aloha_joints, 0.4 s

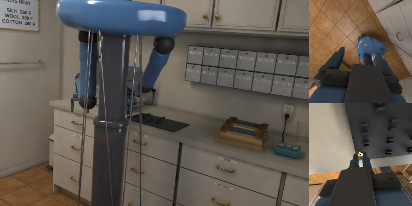R joints -30 35 53 0 -88 51, 563 62 44, 0 0 -100, -36 -93 0, 16. L joints 30 -14 127 0 -113 -15, 300 343 92, 0 0 -100, 26 -97 0, 94. Torso joints 824. Base. Camera -1497 -399 591, 97 13 -21, 15 -99 9
[0.524, -0.249, 2.214, 0.001, -1.966, -0.262, 1.00, -0.522, 0.617, 0.924, 0.000, -1.540, 0.888, 0.17, 0.824, 0.000, 0.000, 0.000]

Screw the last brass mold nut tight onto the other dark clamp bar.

[0.525, -0.249, 2.214, 0.001, -1.966, -0.262, 1.00, -0.521, 0.627, 0.868, 0.000, -1.493, 0.887, 0.17, 0.824, 0.000, 0.000, 0.000]
